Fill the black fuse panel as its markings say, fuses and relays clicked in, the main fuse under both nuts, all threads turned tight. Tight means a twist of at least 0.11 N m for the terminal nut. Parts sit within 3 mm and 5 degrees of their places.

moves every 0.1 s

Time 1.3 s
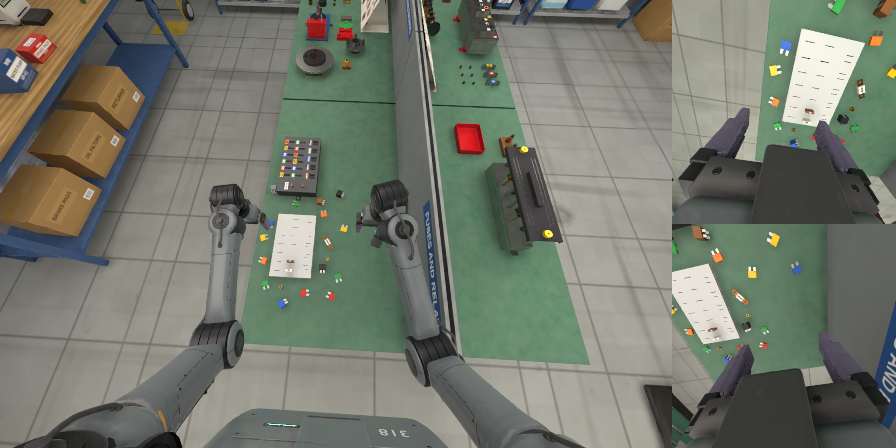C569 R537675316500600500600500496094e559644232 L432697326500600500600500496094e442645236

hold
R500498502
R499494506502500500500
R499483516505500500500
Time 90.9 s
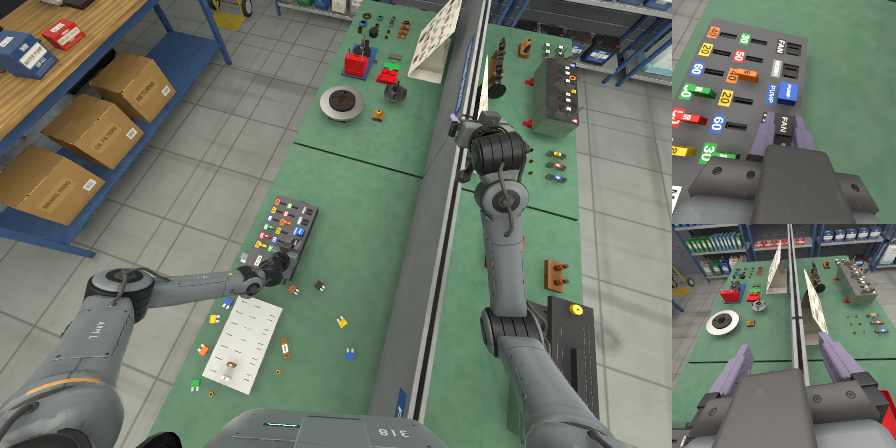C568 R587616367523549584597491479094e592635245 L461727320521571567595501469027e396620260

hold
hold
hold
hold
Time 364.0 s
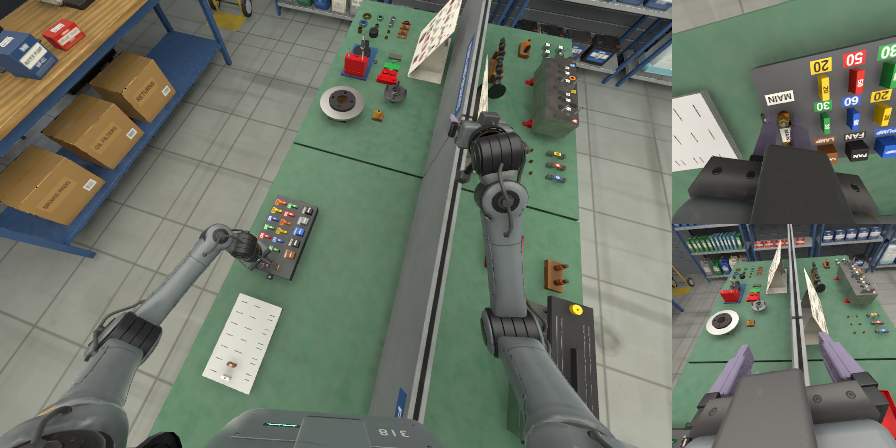C568 R587616367523549584597491479094e592635244 L432726300500600500560501580022e396634238

L500500501501486500500
hold
hold
hold
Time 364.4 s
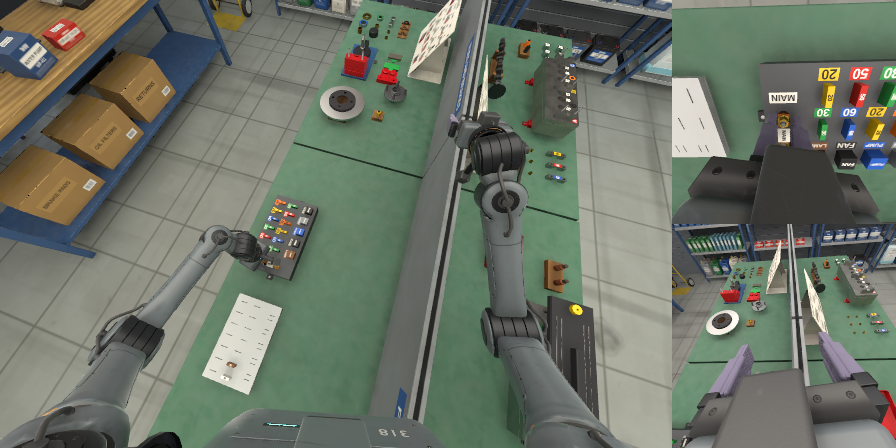C568 R587616367523549584597491479094e592635244 L432726300500600500550500587022e396635237

L500500500500500500478
hold
hold
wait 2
L500500500
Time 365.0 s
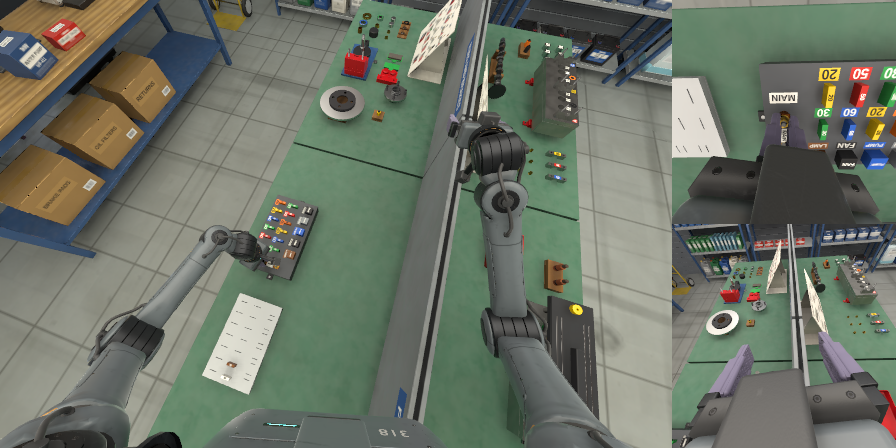C568 R587616367523549584597491479094e592635244 L432726300500600500550500587012e396634237

L500500500500502500500
L500500500500510500500
L500500500500520500500
L500500500500535500500
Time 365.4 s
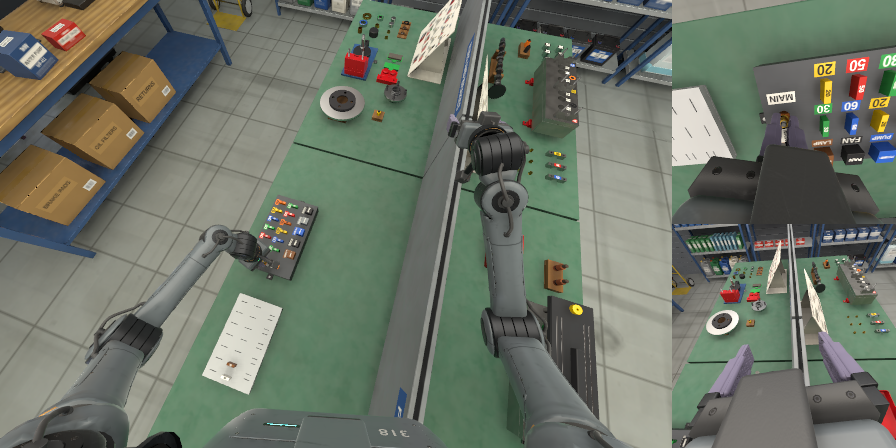C568 R587616367523549584597491479094e592635244 L432726300500600500563500578012e395633238

L500500500500548500500
L500500500500554500500
L500500500499556500500
L500500500499556501500e492486516
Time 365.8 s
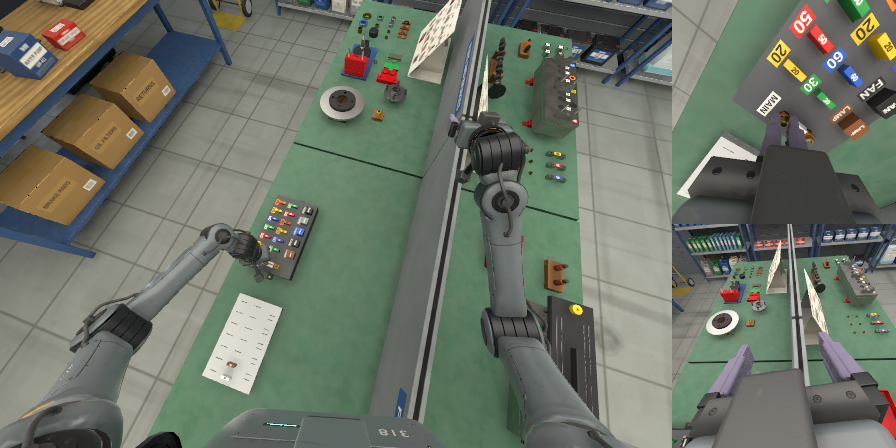C568 R587616367523549584597491479094e592635244 L432726300500600500598500521012e392628243

L500500500500556500500
L500500500500556500500
L501500500500556500500
L501500500500556500500
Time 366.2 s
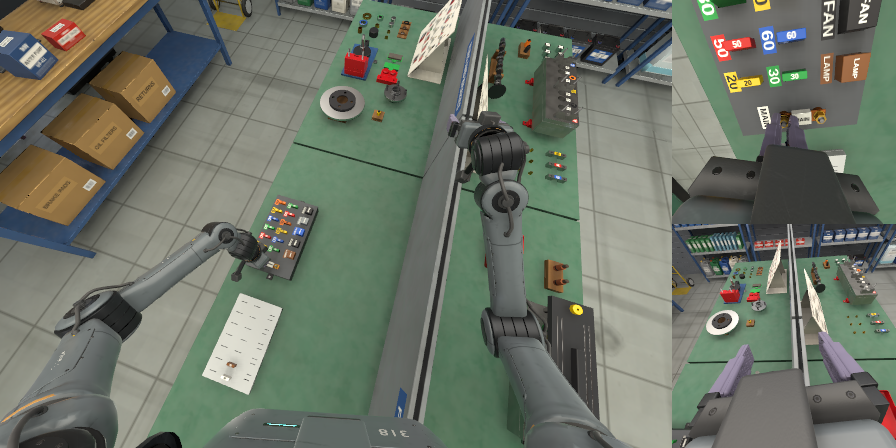C568 R587616367523549584597491479094e592635245 L432726300500600500574500432012e389623249

L501500500500556500500
L501500500500556501500
L501500500500556501500
L501500500500556500500
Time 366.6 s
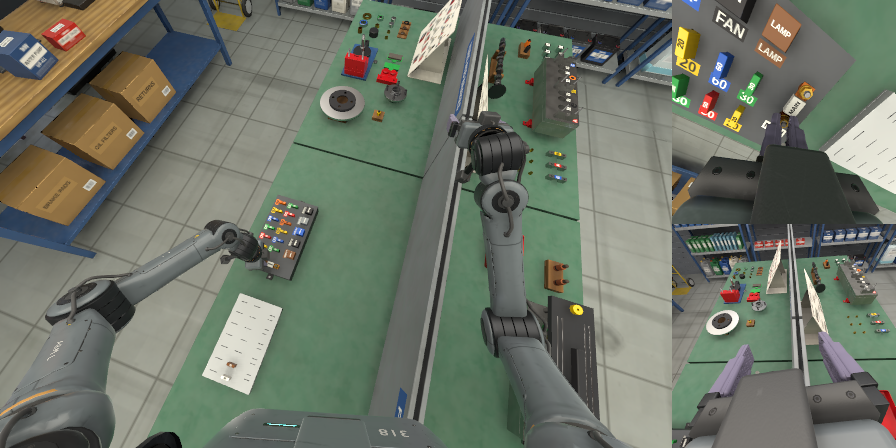C568 R587616367523549584597491479094e592635245 L432726300499600500498500400012e388618254

L501500500500556500500e499487513
L501500500499556500500
L501500500499556500500
L501500500500556500500
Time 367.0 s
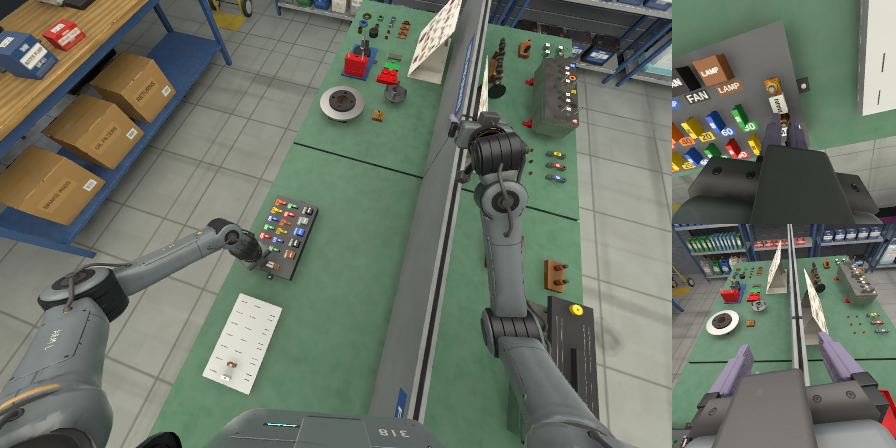C568 R587616367523549584597491479094e592635244 L432726300500600500423500436012e387613259

L501500499500556500500
L501500499500556500500
L501500499500556500500
L501500499500556500500
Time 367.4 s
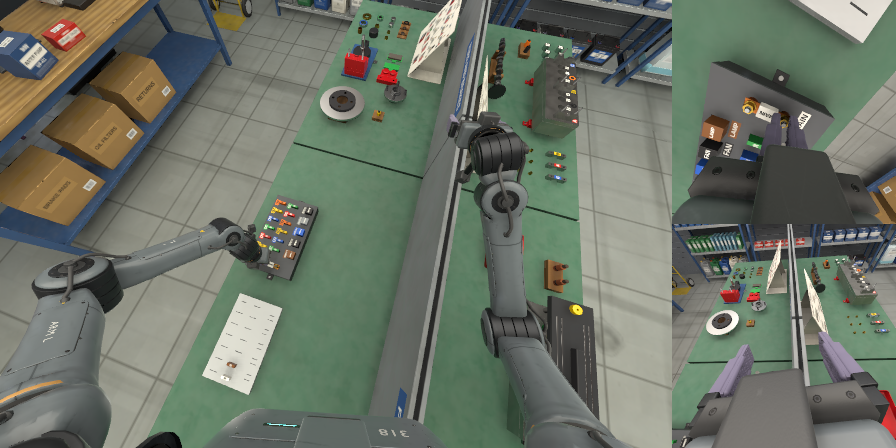C568 R587616367523549584597491479094e592635244 L432726300500600500401500516012e388609263

L500500499500556500500
L500500499499556500500
L500500499499556501500e506487514
L500500500500556501500
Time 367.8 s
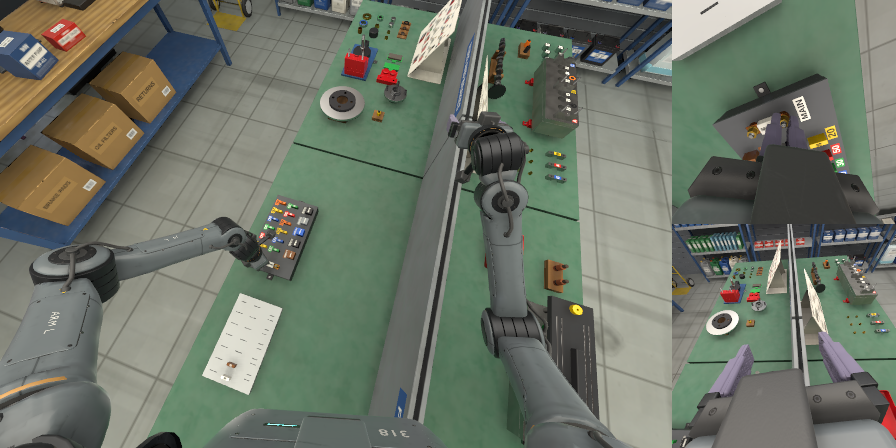C568 R587616367523549584597491479094e592635244 L432726300500600500438500578012e389604268

L500500500500556500500
L500500500500555500500
L500500500500553500500
L500500500500541500500
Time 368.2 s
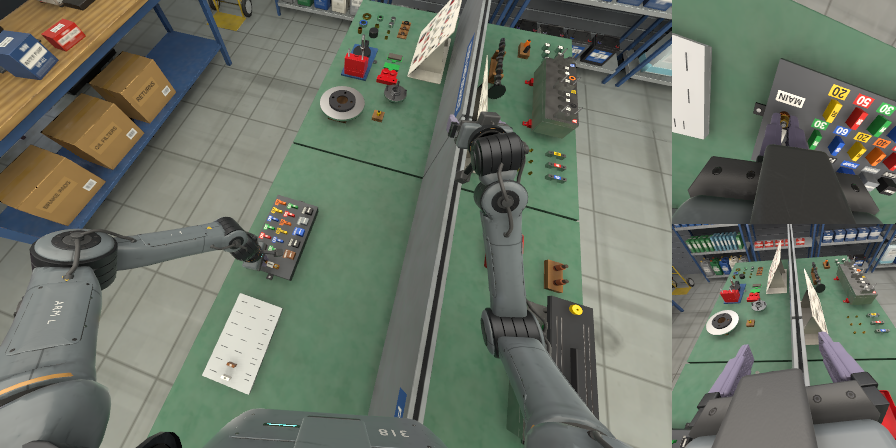C568 R587616367523549584597491479094e592635244 L432726300500600500517500599012e392599273

L500500500500527500500
L500500500500514501500
hold
L500500500500502500500
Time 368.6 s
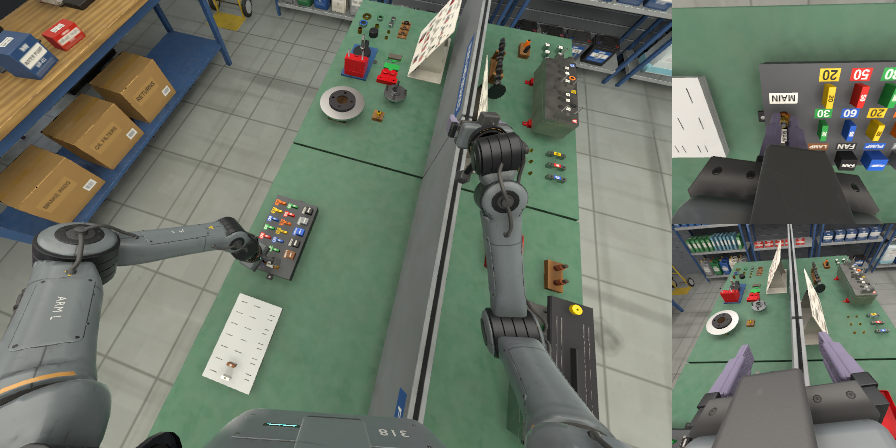C568 R587616367523549584597491479094e592635244 L432726300499600500549500587012e393598275

hold
hold
L500500500500501500510
hold
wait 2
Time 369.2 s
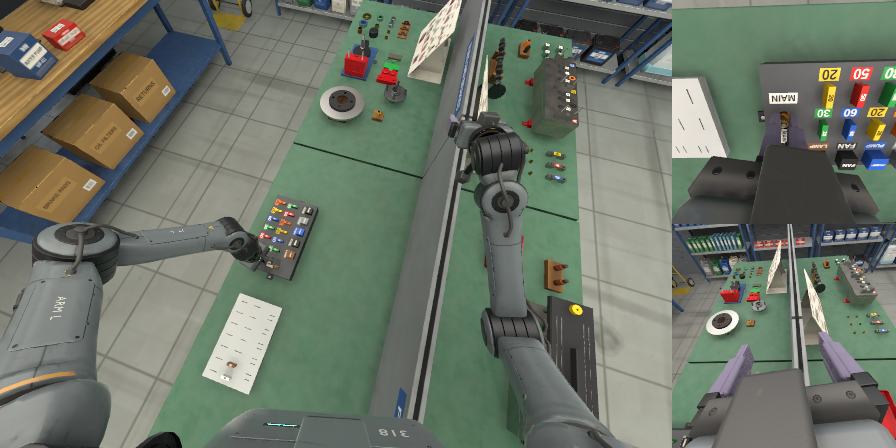C568 R587616367523549584597491479094e592635244 L432726300500600500550500587019e393598275

hold
L500500500500500500500
L500499500
L500496500
L500492500
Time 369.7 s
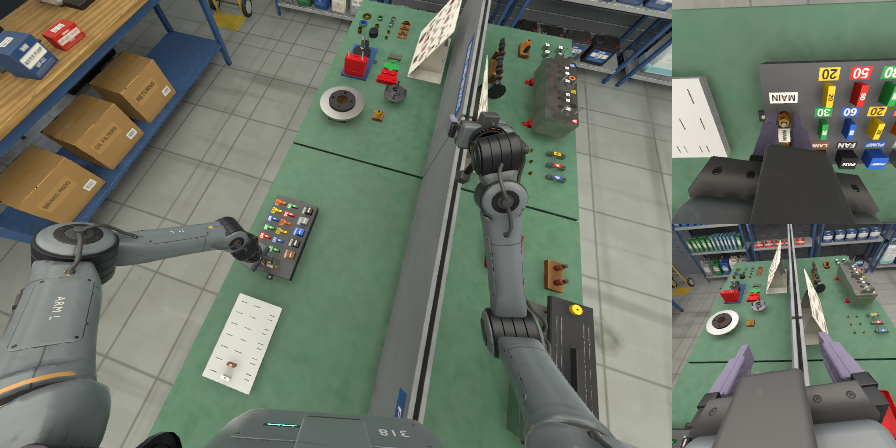C568 R587616367523549584597491479094e592635244 L432725300500600500550500586022e392597275

L500481501
L500469500
L499460497
L500457492
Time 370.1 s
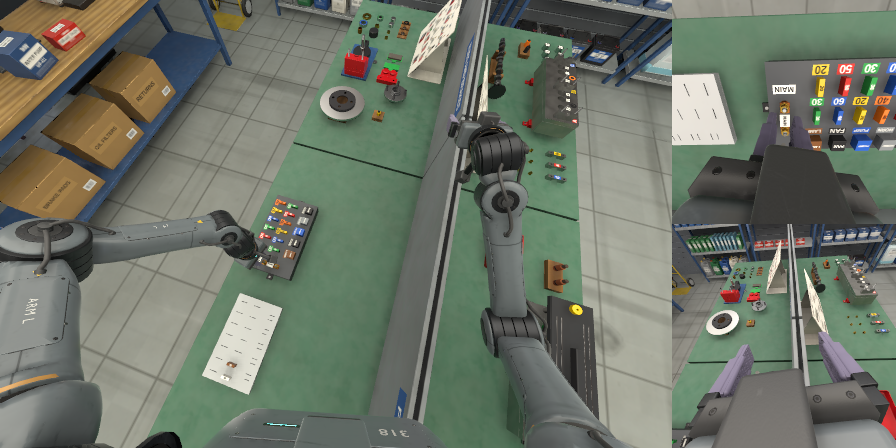C568 R587616367523549584597491479094e592635244 L432713300500600501550500586022e387590274

L502457477
L503460461e477476486
L503470446e479484483
L504481439
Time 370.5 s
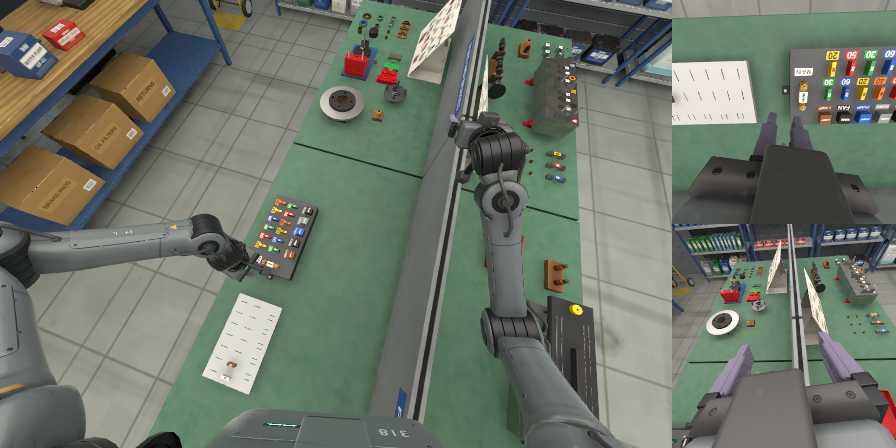C568 R587616367523549584597491479094e592635244 L433696285500600501550499586022e377580267

L504491442
L504497453
L503500470
L501500484
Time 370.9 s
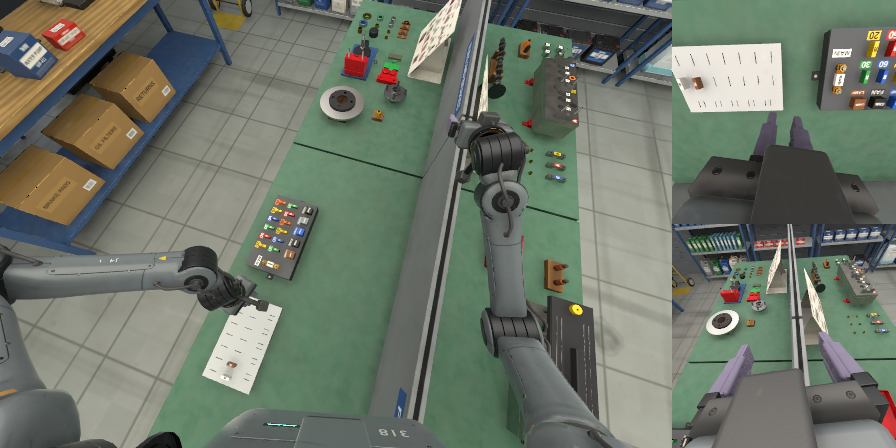C568 R587616367523549584597491479094e592635244 L435693264500600501550500586022e373582262

L500500494
hold
hold
hold
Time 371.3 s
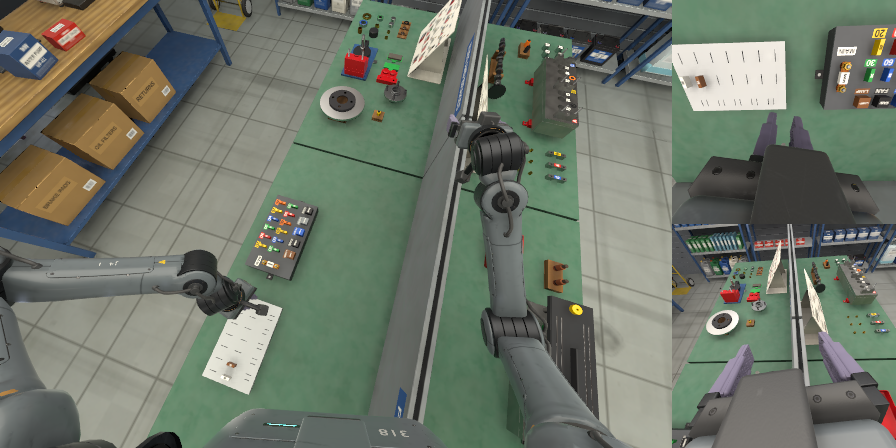C568 R587616367523549584597491479094e592635244 L435693263500600500550500586022e372582261

hold
hold
hold
hold
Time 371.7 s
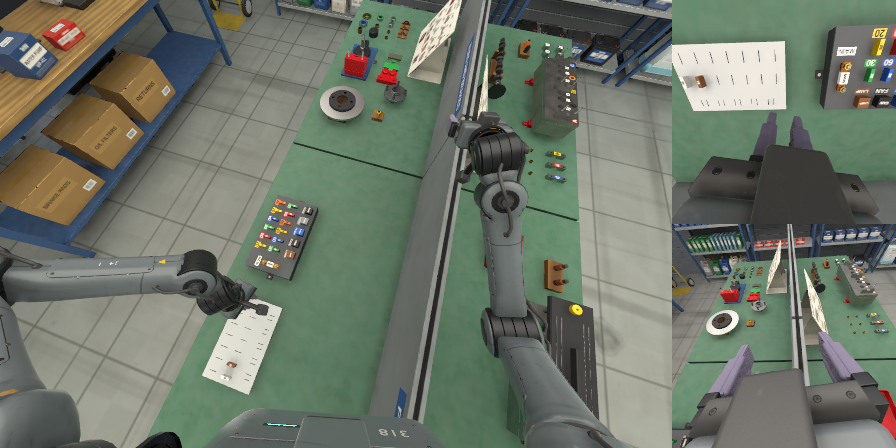C568 R587616367523549584597491479094e592635244 L435693263500600500550500586022e372582261

hold
hold
hold
hold
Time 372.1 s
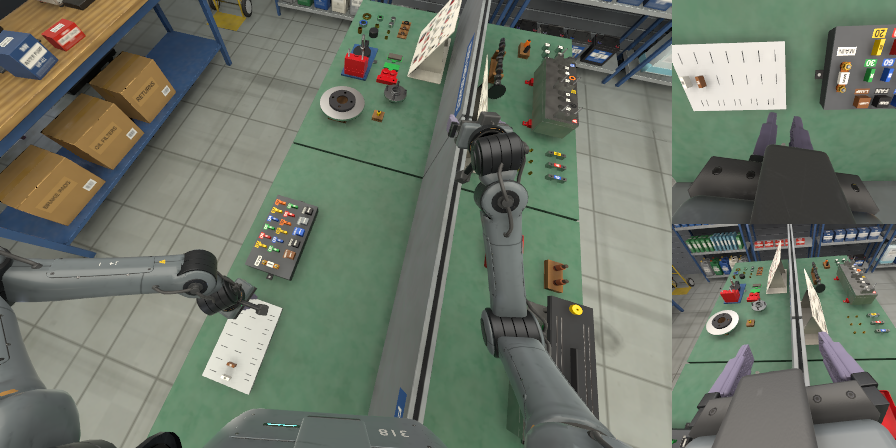C568 R587616367523549584597491479094e592635244 L435693263500600500550500586022e372582261

done
